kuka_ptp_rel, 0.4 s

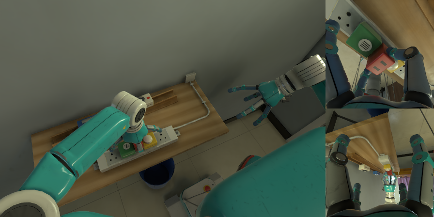R joints 65 50 -23 144 91 -90 -14, 316 -100 987, 22 57 -79, -45 78 43, 126, tips 0 -73 123, 72 0 123, 0 72 123, -72 0 123. L joints 121 80 -108 123 -69 73 56, 390 278 926, 1 0 -100, 100 -5 1, 39, tips 0 25 122, 84 0 115, 0 -27 122, -88 0 114. Torso joints 326. Base. Camera 129 325 1551, 46 -26 -85, -45 -89 2

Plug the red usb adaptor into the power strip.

R: PTP_REL {A1 -0.03, A2 -0.02, A3 -0.04, A4 -0.09, A5 -0.03, A6 0.01, A7 -0.09}
L: PTP_REL {A1 -1.23, A2 -0.47, A3 -0.40, A4 0.24, A5 -1.27, A6 -1.25, A7 0.47}
L: GRIP(24.2)
